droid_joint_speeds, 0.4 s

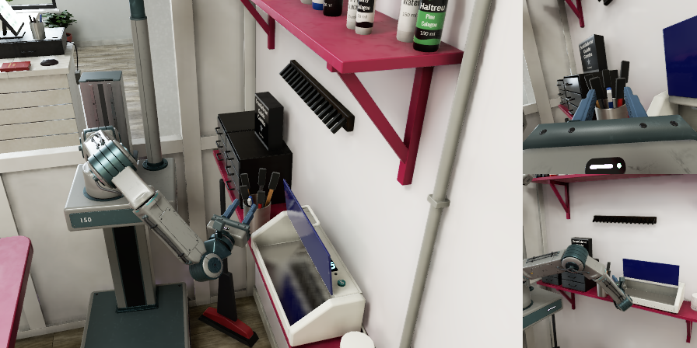R joints -10 67 32 89 59 94 -140, 356 418 147, -79 56 26, 57 82 -4, 46. Torso joints 581. Camera 1518 269 944, -85 14 -51, 16 99 1

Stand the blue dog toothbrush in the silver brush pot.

[0.10, -0.05, 0.03, -0.29, 0.01, 0.22, 0.32, 0.00, 0.000]
